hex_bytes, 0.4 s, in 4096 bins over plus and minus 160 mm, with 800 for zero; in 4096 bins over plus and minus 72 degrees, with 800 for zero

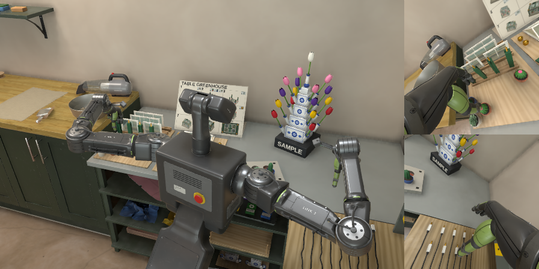R 510 810 996, 0 100 0, 54 0 84, 96, tips 15 -12 123, 21 106 124, 4 106 125, -13 107 122, -28 104 102. L -454 881 1519, 1 100 1, -13 1 -99, 56, tips 15 -11 125, 23 -82 126, 6 -82 126, -10 -40 66, -21 -39 60. Base. Camera 1065, -1 53 85, 100 1 0

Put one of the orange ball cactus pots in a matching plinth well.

7FF7FB7FF800800800000800800800800800800800800800800800800800800800620916B168037FE7DC6A4800800800800800800800800800800800800800800800800800800
